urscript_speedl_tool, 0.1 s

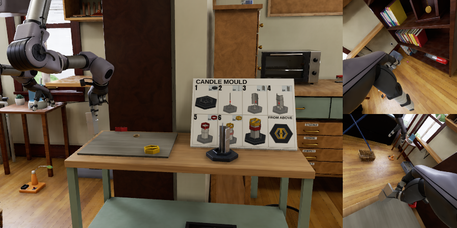R -336 315 1341, 0 100 0, -47 0 88, 0, tips 15 42 124, 21 55 125, 5 44 63, -12 42 56, -27 39 52. L -676 348 1630, 0 100 0, -48 0 -88, 96, tips 15 12 123, 26 -105 124, 5 -106 125, -16 -106 122, -40 -102 103. Base. Camera 443, 0 24 97, 100 2 0

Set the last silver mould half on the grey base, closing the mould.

speedl(in_tool([-0.108, -0.056, -0.020, 0.00, 0.00, 0.44]), a=5) # right
rq_move(255) # right
set_thumb([0.000, 0.000, 0.000]) # right
set_index([0.000, 0.000, 0.000]) # right
set_middle([0.000, 0.000, 0.000]) # right
set_ring([0.000, 0.000, 0.000]) # right
set_little([0.000, 0.000, 0.000]) # right
speedl(in_tool([0.000, 0.000, 0.000, 0.00, 0.00, 0.00]), a=5) # left
rq_move(0) # left
set_thumb([0.000, 0.000, 0.000]) # left
set_index([0.000, 0.000, 0.000]) # left
set_middle([0.000, 0.000, 0.000]) # left
set_ring([0.000, 0.000, 0.000]) # left
set_little([0.000, 0.000, 0.000]) # left
set_base([0.000, 0.000, 0.00])
